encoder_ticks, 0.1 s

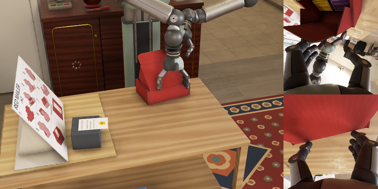R joints 94 -4 -117 56 -69 18 60, 621 6 86, 1 0 -100, -5 100 0, 105, tips 0 -62 145, 23 60 147, 0 60 147, -23 60 147. L joints 58 57 -106 141 34 -54 -21, 482 68 190, 79 -43 -43, 31 89 -32, 74, tips 0 47 145, 23 -46 146, 0 -45 147, -23 -45 146. Torso joints 730. Base. Camera 2075 -401 934, -85 15 -51, 19 98 -2
3121,2007,714,2685,1267,2253,2726,105,0,-62,145,23,60,147,0,60,147,-23,60,147,2704,2692,847,3652,2437,1431,1809,74,0,47,145,23,-46,146,0,-45,147,-23,-45,146,730,0,0,2048

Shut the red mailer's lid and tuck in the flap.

3120,2010,716,2688,1270,2252,2728,105,0,-62,145,23,60,147,0,60,147,-23,60,147,2657,2672,839,3650,2527,1442,1715,75,0,47,145,23,-45,146,0,-45,147,-23,-45,146,730,0,0,2048
